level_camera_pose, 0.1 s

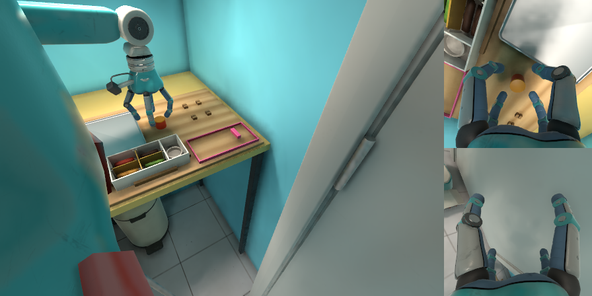R 316 547 -297, 47 66 58, 86 -20 -48, 126, tips 0 -73 123, 72 0 123, 0 72 123, -72 0 123. L -195 313 470, -3 100 -7, -96 -5 -27, 63, tips 0 38 123, 38 0 124, 0 -38 123, -38 0 124. Base. Head 52 43. Camera 1236, 0 68 73, 100 0 0
R579637176547566558586480452126t500500500i500500500m500500500r500500500 L451578367497600493404495473063t500500500i500500500m500500500r500500500 B500500500 E500500

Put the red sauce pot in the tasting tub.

L451582367497600493404495473063 E500499
